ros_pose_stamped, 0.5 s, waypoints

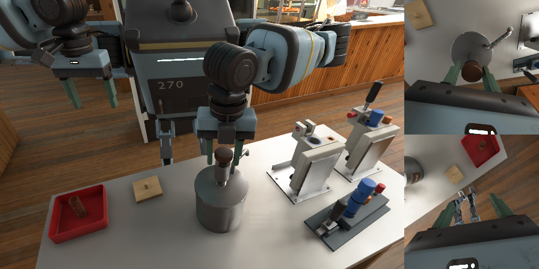R 361 -240 291, 0 1 -100, -16 -99 -1, 81. L 526 50 211, 0 0 -100, 20 98 1, 48. Base. Camera 861 -51 538, -79 13 -60, 16 99 0
right_pose: {position: {x: 0.3610, y: -0.2404, z: 0.2911}, orientation: {x: -0.997, y: 0.078, z: -0.001, w: 0.005}}
right_gripper: {position: 0.0807}
left_pose: {position: {x: 0.5263, y: 0.0499, z: 0.2115}, orientation: {x: 0.103, y: 0.995, z: 0.003, w: 0.002}}
left_gripper: {position: 0.0479}
base: {forward: 0.0000, left: 0.0000, turn_left: 0.000}

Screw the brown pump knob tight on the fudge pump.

right_pose: {position: {x: 0.3609, y: -0.2405, z: 0.2912}, orientation: {x: -0.997, y: 0.078, z: -0.001, w: 0.005}}
left_pose: {position: {x: 0.5262, y: 0.0498, z: 0.2120}, orientation: {x: -0.437, y: 0.899, z: 0.001, w: 0.005}}
left_gripper: {position: 0.0473}
